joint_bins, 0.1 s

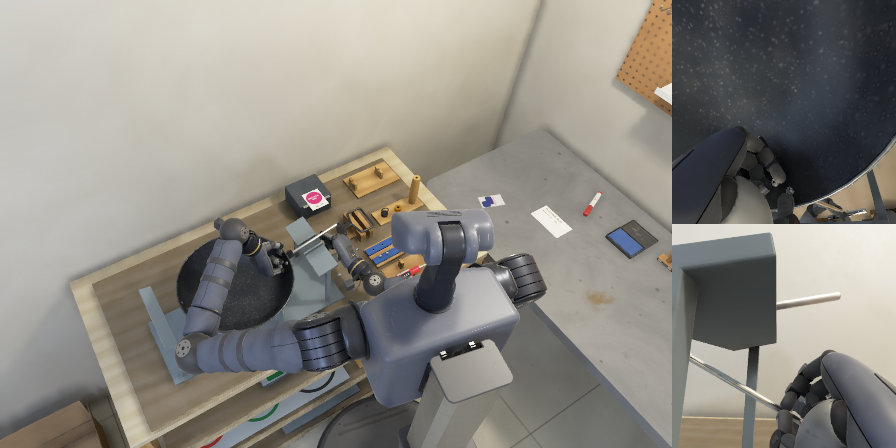R joints 19 14 -61 89 -82 -34 138, 539 89 107, 62 65 -43, 67 -16 73, 0, tips 18 40 106, 19 55 107, 7 45 63, -11 43 56, -22 42 51. L joints 36 53 -34 106 88 -91 159, 484 205 180, 27 -83 -48, 45 -33 83, 4, tips 17 -33 107, 18 -61 108, 6 -44 74, -10 -40 66, -22 -39 60. Torso joints 729. Base. Camera -417 386 1478, 58 -22 -78, -33 -94 2

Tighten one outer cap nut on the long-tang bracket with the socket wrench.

131 126 120 121 118 113 140 0 128 128 128 128 128 128 128 128 128 128 128 128 128 128 128 129 126 128 125 133 125 133 11 128 128 128 128 128 128 128 128 128 128 128 128 128 128 128 128 128 128 128
